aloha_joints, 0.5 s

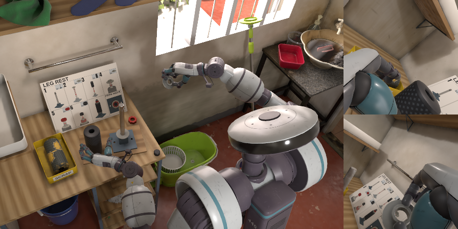R joints 53 47 -36 108 78 -42 -14, 730 -117 1146, 34 43 -84, 53 65 55, 18, tips 24 31 134, 26 83 135, 8 56 79. L joints 8 19 -13 110 -51 -51 151, 686 313 945, 97 -14 -18, -14 -99 1, 119, tips 21 14 151, 30 -126 155, 5 -130 155. Torso joints 548. Base. Camera -284 594 2348, 52 -39 -76, -52 -85 8
[0.143, 0.327, -0.222, 1.928, -0.887, -0.898, 2.640, 1.00, 0.021, 0.014, 0.151, 0.030, -0.126, 0.155, 0.005, -0.130, 0.155, 0.923, 0.816, -0.625, 1.880, 1.358, -0.735, -0.251, 0.15, 0.024, 0.031, 0.134, 0.026, 0.083, 0.135, 0.008, 0.056, 0.079, 0.548, 0.000, 0.000, 0.000]

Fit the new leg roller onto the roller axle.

[0.230, 0.308, -0.232, 1.808, -0.898, -0.863, 2.665, 0.81, 0.021, -0.001, 0.153, 0.030, -0.116, 0.155, 0.005, -0.119, 0.155, 0.923, 0.817, -0.624, 1.882, 1.358, -0.735, -0.250, 0.03, 0.025, 0.034, 0.132, 0.026, 0.079, 0.134, 0.008, 0.055, 0.079, 0.548, 0.000, 0.000, 0.000]
